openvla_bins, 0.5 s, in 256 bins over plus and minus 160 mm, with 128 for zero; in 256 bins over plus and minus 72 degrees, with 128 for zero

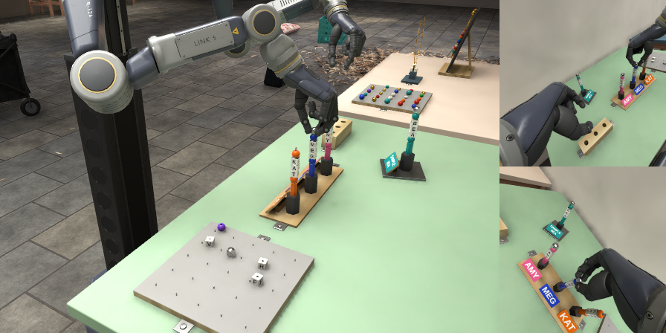R 133 -80 881, 0 89 46, 99 5 -10, 5, tips 15 37 124, 24 56 125, 7 56 125, -10 40 61, -21 40 55. L 241 -277 1131, -21 97 11, -63 -22 74, 18, tips 15 -23 124, 15 -71 126, 6 -43 74, -10 -40 66, -21 -39 59. Base. Camera 487, 0 -88 -47

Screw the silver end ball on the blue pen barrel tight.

129 127 129 128 158 144 0 128 128 128 128 128 128 128 128 128 128 128 126 127 128 126 128 128 128 128 128 128 48 128 128 128 128 128 128 128 128 128 128 128 128 128 128 128 128 128 128
